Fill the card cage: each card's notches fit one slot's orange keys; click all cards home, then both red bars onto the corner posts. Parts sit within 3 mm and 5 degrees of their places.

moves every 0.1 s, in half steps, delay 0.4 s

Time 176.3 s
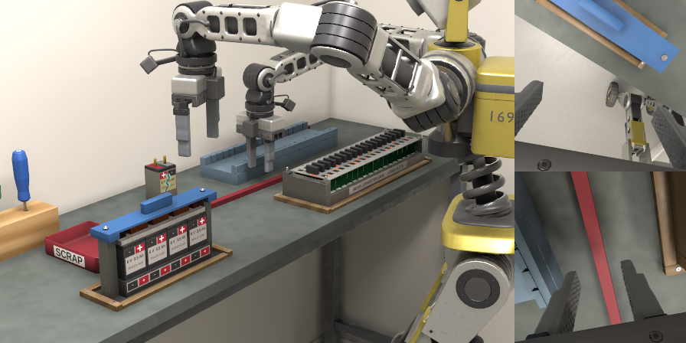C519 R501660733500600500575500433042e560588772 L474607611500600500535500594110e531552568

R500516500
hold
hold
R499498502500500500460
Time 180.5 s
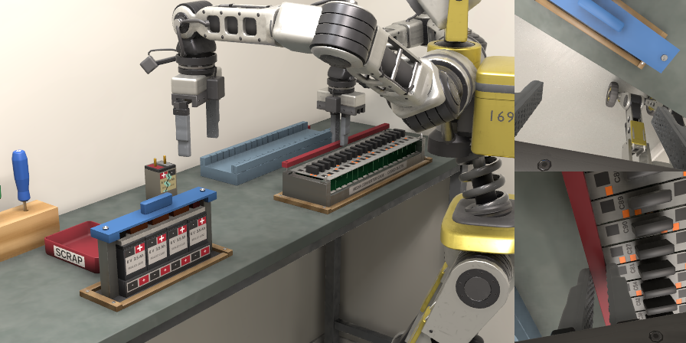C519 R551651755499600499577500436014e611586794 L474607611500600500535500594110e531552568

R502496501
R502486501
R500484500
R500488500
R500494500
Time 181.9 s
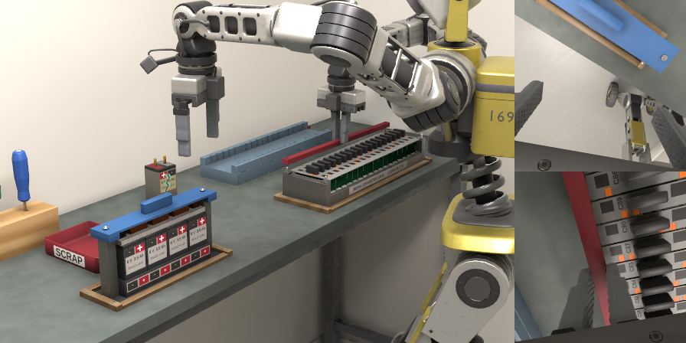C519 R551649755500600500577500436014e611586794 L474607611500600500535500594110e531552568

R502512501
hold
hold
hold
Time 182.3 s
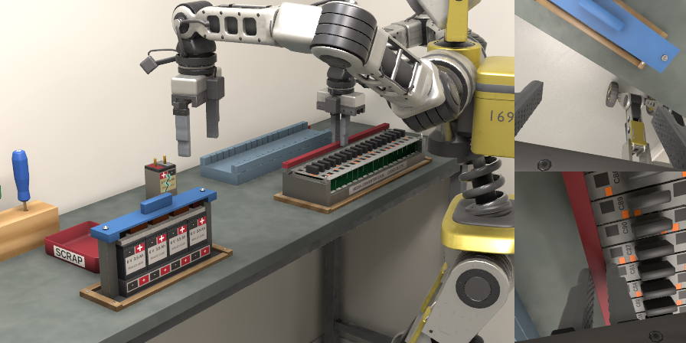C519 R551651755500600500577500436014e610586794 L474608611500600500535500594110e531552567

R500508500e498494499
R500516500
R500522500
R502532501
R502532501
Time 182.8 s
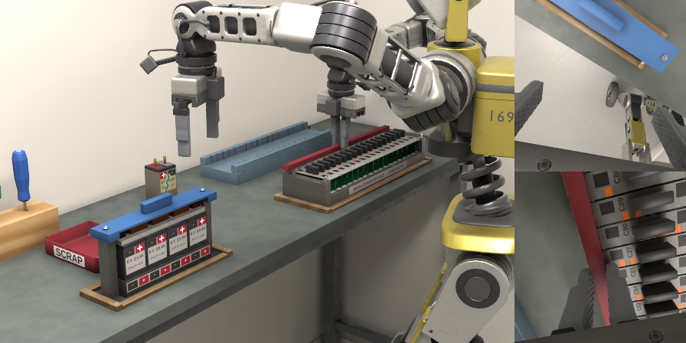C519 R551652755500600501577500436014e610587794 L474608611500600500535500594110e531552567

R502530501
R502522501
R502512501
R502510501
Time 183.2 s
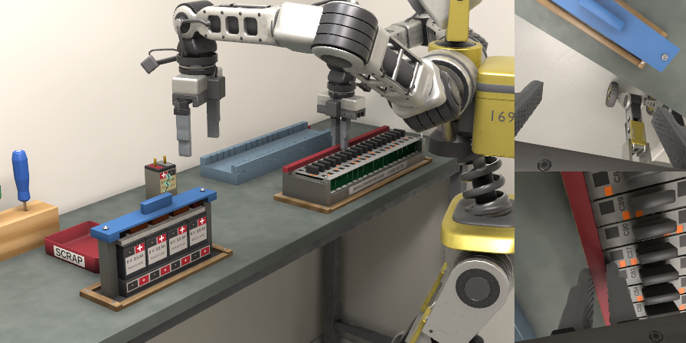C519 R551653755500600501577501436014e610586794 L474607611500600500535500594110e531552568

hold
hold
hold
R502502501
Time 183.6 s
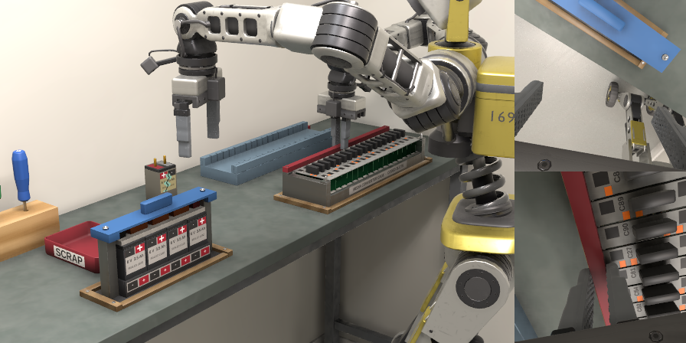C519 R551653755499600501577501436014e610586794 L474608611500600500535500594110e531552567

R502496501
R502494501
hold
hold
R501494503500500500518
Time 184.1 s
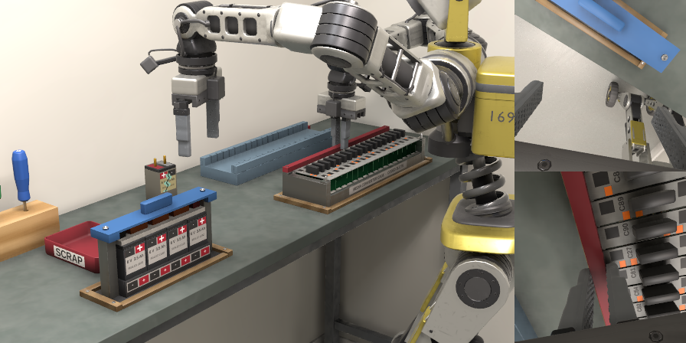C519 R551653755499600501577501436014e610586794 L474607611500600500535500594110e531552567

hold
hold
hold
R500484500498500499540
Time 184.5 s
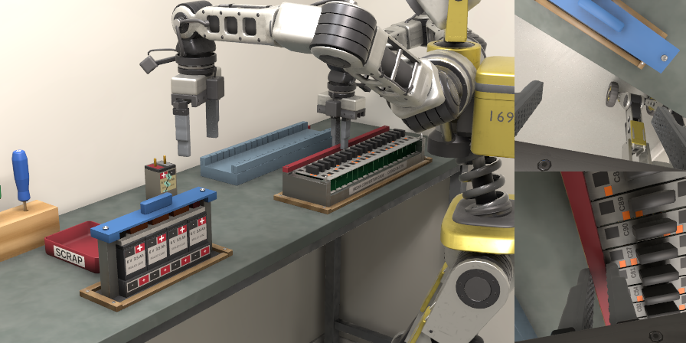C519 R551653755500600501577501436019e610586794 L474607611500600500535500594110e531552568

R501454503498500499540
R506440523498500499520
R513438554
R511464586
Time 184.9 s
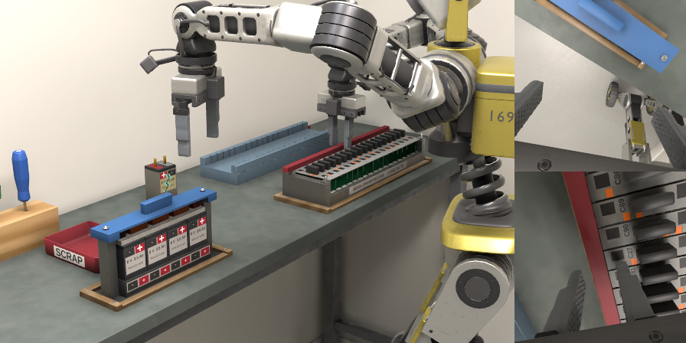C519 R551652755500600500577500436047e611586794 L474607611500600500535500594110e531552568

R510488602502500501500
R512502606
R514504607503500502500
R511504607
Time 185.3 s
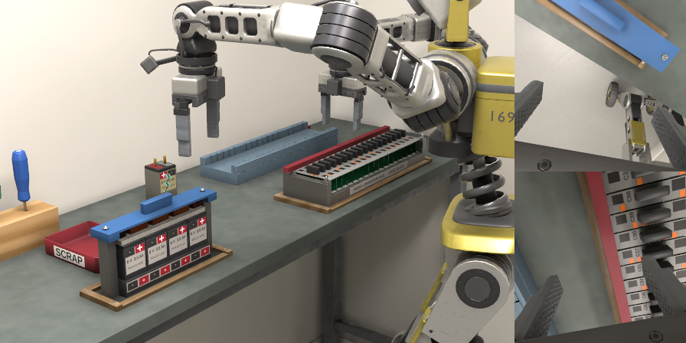C519 R552640764499600500577501436080e616585794 L474607611500600500535500594110e531552568

R511504607503502502500
R511508607503502502500
R511512607503500502500
R512520606503500502500
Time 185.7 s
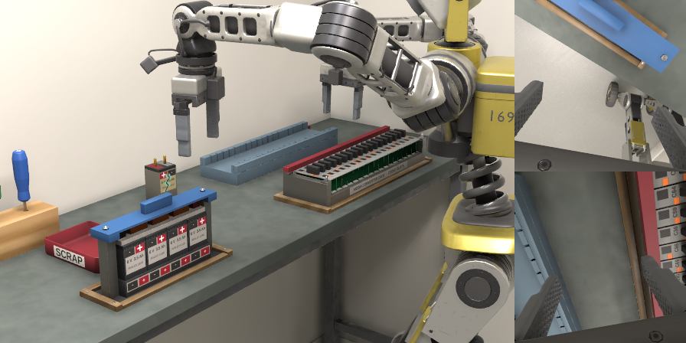C519 R554640786498600501577502436080e626587793 L474607611500600500535500594110e531552567

R512528603503500502500
R510532595503500502500
R508532584e478494505 Le499500502
R506526568
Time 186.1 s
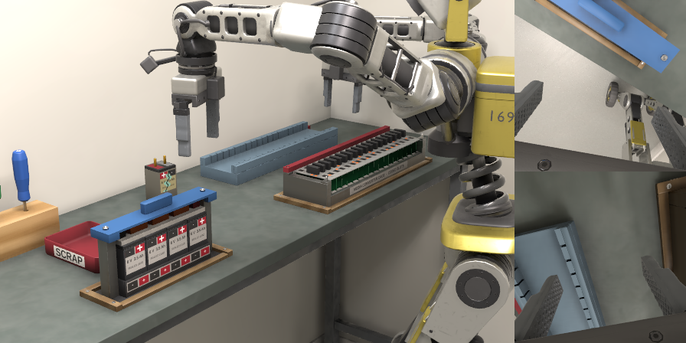C519 R557642809497600502576504436080e629588793 L474607611500600500535500594110e531552567

R503518554
R504514534
hold
hold
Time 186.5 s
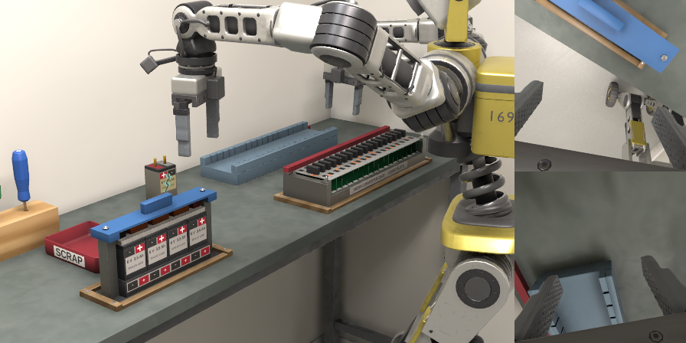C519 R559649829496600503576505435080e626588793 L474608611500600500535500594110e531552568

R498500499
hold
B504500501
R500500500 B517500503
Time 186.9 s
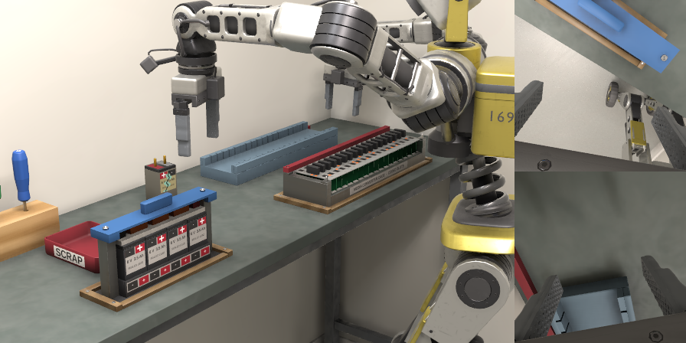C519 R560651835496600504576506436080e622588794 L474607611500600500535500594110e531552568

B533500505
B543500506
B543500505
B533500504
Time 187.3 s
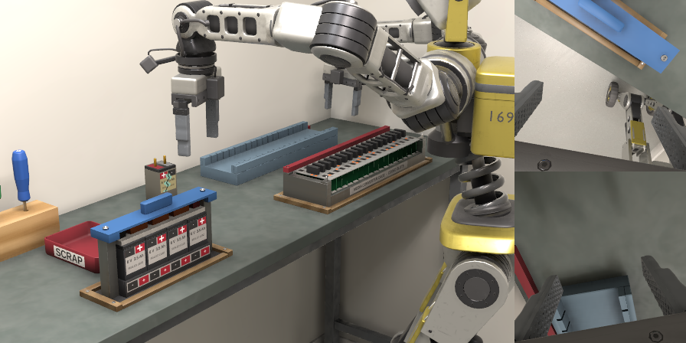C519 R559651835495600504576506436080e622588794 L473607611500600500535500594110e531552568

B516500502
hold
hold
hold
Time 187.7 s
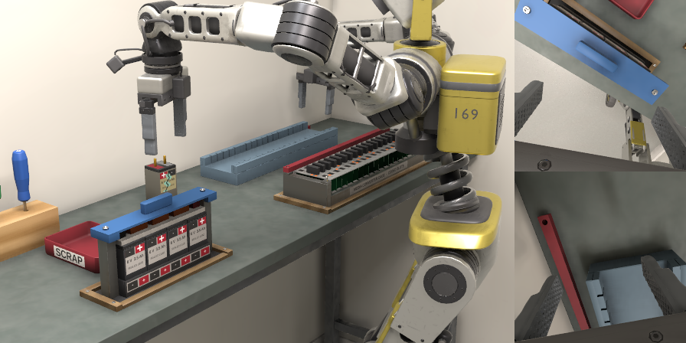C519 R539651840496600504577506437080e605588800 L457608615500600500534500594110e518552572

hold
hold
hold
R494516506
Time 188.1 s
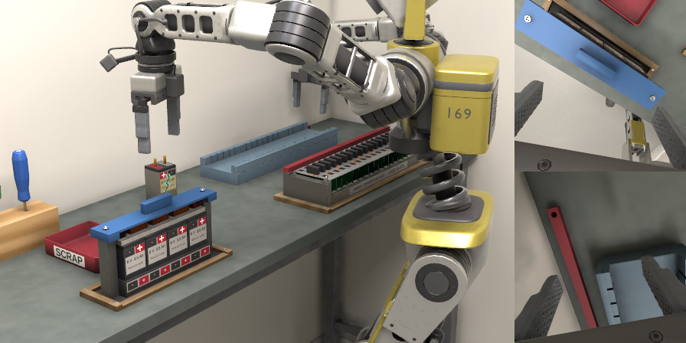C519 R538651841495600504577506437080e601588801 L456607615500600500533500594110e514552573

R488534511
R487544513
R488544511
R490544508
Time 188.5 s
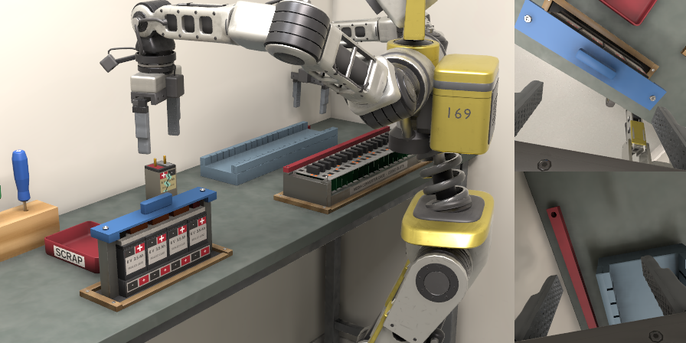C519 R537651841495600504577506437080e601588801 L456607616500600500533500594110e514552573

R494544506
R495536504
R496526502
hold
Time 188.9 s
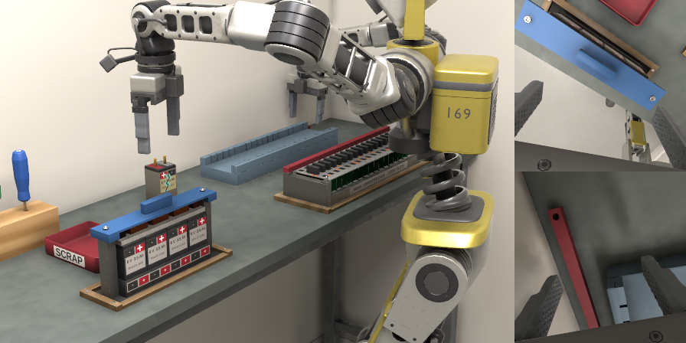C519 R535660843496600504577506437080e596589801 L456607616500600500533500594110e514552573

R500504500
R502500501
hold
hold
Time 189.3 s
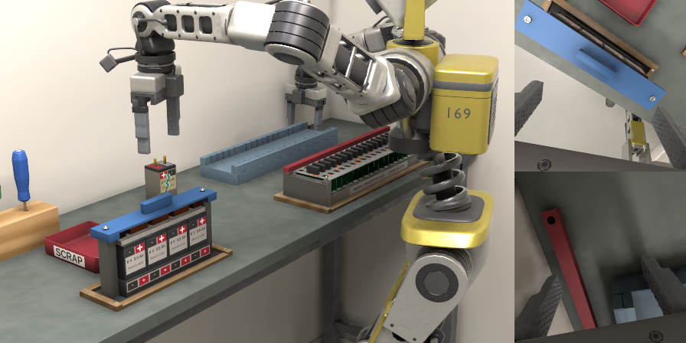C519 R534667844496600504578506437080e592591801 L456607616500600500533500594110e514552573

hold
R500504500
R497508501
R497510501
R500510500500500500476
